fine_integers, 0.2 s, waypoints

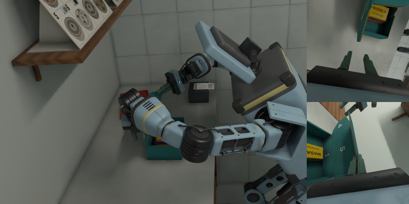R 544 -91 1060, 73 65 -21, 28 0 96, 2. L 585 202 1015, -2 -25 -97, -100 -3 3, 36. Base. Camera 266 1419 1862, 18 -86 -48, -98 -14 -11
54364,-9083,106033,10715,18956,16648,210,58525,20204,101504,21052,-20423,2440,3562,0,0,0

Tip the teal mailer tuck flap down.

54330,-9084,104822,8408,17440,17137,0,58540,20215,101512,21053,-20424,2438,3562,-6,-2,1
